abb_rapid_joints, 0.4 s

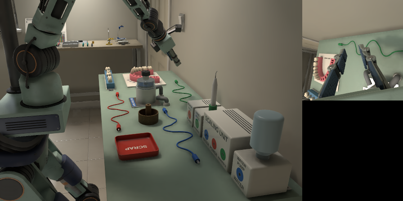R joints 27 26 52 118 41 4 -37, 570 266 191, 52 53 -67, 33 -85 -41, 36. Torso joints 357. Base. Camera 222 -914 450, 18 92 -35, 98 -20 0
MoveAbsJ [27.0,26.0,52.3,117.8,40.8,3.5,-37.3], vmax, fine, tool0;
g_MoveTo 36.4;
Set_torso [357.3];
Set_base [0.0,0.0,0.0];

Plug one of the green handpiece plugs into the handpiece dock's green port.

MoveAbsJ [2.2,28.9,30.9,107.8,30.3,8.2,-38.3], vmax, fine, tool0;
Set_base [-0.1,-0.1,0.0];
